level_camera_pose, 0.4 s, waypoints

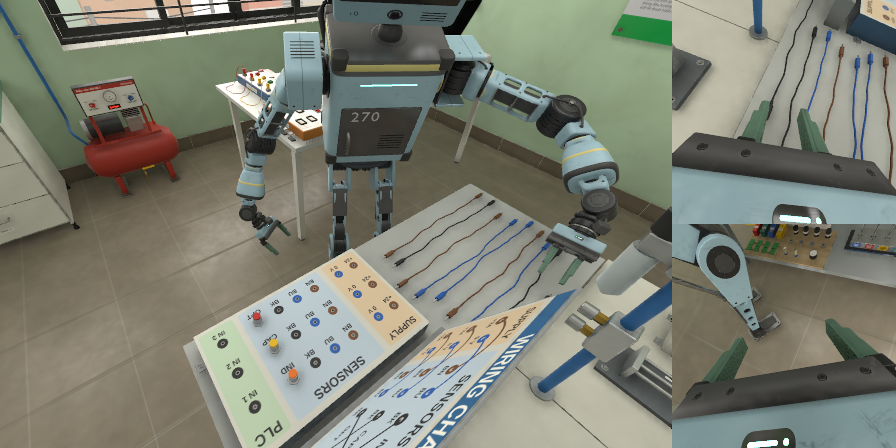R -216 1031 962, 66 73 -19, -33 5 -94, 110. L 574 618 485, -53 65 -55, -73 -1 69, 40. Base. Camera 1512, 2 69 73, 100 -3 0
R446758490566573481467505406110 L644655371447565445427499569040 B500500500

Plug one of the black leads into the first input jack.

R446758491 L647662367449565443426500567040
